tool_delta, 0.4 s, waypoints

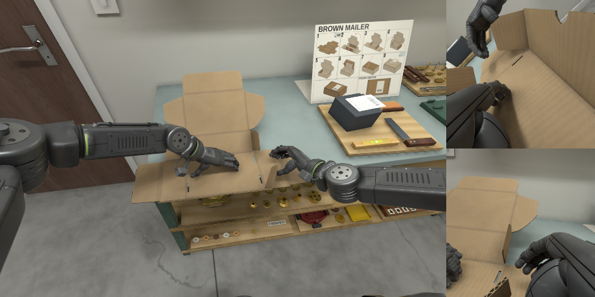R 154 496 377, -64 74 22, 6 -24 97, 46, tips 12 9 104, 18 67 105, 3 68 105, -11 66 102, -23 68 92. L -27 547 371, 1 100 1, -98 2 -19, 81, tips 13 31 89, 18 -110 89, 3 -113 90, -11 -111 88, -26 -106 69. Base. Head -8 49. Camera 544, 0 75 66, 100 0 0

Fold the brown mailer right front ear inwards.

R543484533522496498488t501504501i500496500m500496500r500498500l499498500 L500500509499501501500t496497504i500500500m501507504r500501501l500500500 B500500500
